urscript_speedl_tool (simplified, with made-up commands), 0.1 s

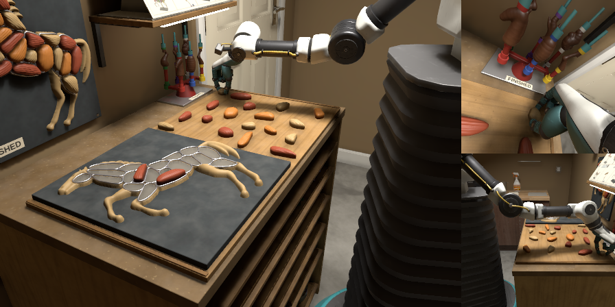R -34 442 1291, 0 100 0, -68 0 74, 10, tips 15 29 124, 15 65 125, 6 44 72, -10 40 64, -21 39 57. Base. Camera 471, -1 47 88, 100 1 0

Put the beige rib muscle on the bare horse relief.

speedl(in_tool([0.000, 0.000, -0.070, 0.00, 0.00, 0.00]), a=5)
rq_move(255)
set_thumb([0.000, 0.000, 0.000])
set_index([0.000, 0.000, 0.000])
set_middle([0.000, 0.000, -0.011])
set_ring([0.000, 0.000, -0.013])
set_little([0.006, 0.000, -0.012])
set_base([0.000, 0.000, 0.00])
